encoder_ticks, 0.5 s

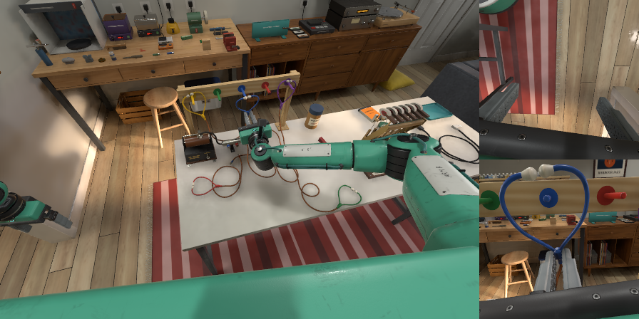R joints 64 32 -99 95 -36 -65 -76, 733 -102 186, 99 11 2, 11 -98 14, 10. L joints -20 71 8 107 69 -83 14, 406 562 76, 0 0 -100, 0 100 0, 110. Torso joints 702. Base. Head -6 52. Camera 129 -6 692, 61 -6 -79, -10 -99 0
2780,2410,924,3132,1640,1308,1182,10,1815,2851,2139,3265,2828,1105,2202,110,702,0,0,2048,1983,2639

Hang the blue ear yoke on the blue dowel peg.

2791,2370,940,3036,1653,1368,1198,0,1815,2851,2138,3265,2828,1105,2201,110,702,0,0,2048,1984,2640
